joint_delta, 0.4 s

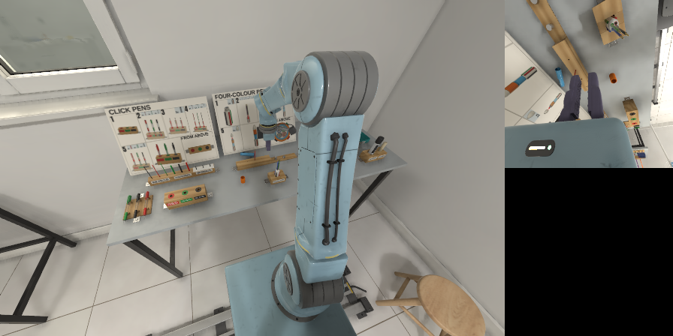R joints 10 21 6 105 -25 65 -96, 519 -55 154, -2 -7 -100, -98 20 0, 12. Torso joints 383. Camera 16 162 610, 65 -19 -73, -28 -96 0

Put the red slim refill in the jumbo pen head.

R444580486411496523623500
